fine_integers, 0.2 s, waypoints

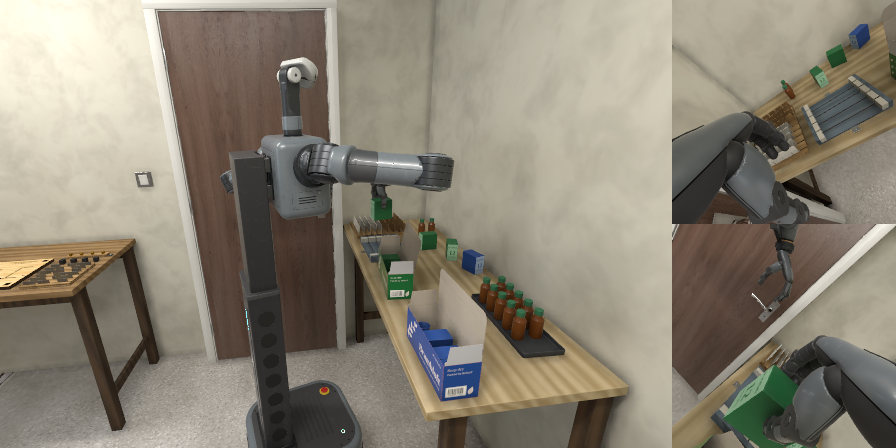R 413 72 1166, 14 21 -97, 6 97 22, 41, tips 16 14 124, 26 72 125, 6 72 124, -15 73 121. L 298 477 1148, 0 0 -100, -100 10 0, 66, tips 17 -5 124, 27 -87 125, 6 -88 124, -16 -89 121. Base. Camera -238 -1138 1535, 33 89 -32, 93 -36 -3
41331,7250,116560,1140,29894,3301,4136,1649,1427,12366,2580,7199,12485,560,7227,12446,-1490,7276,12078,29837,47702,114773,21089,-23250,-54,6578,1696,-534,12375,2727,-8746,12474,560,-8779,12450,-1634,-8865,12072,0,0,0

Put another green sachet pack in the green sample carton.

41307,7251,116599,1138,29892,3300,2644,1727,3132,12145,2584,6320,12332,560,6764,12337,-1488,7078,12041,29825,47707,114774,21090,-23251,-52,6612,1709,-479,12370,2722,-8732,12464,560,-8751,12451,-1608,-8893,12152,3,0,-176
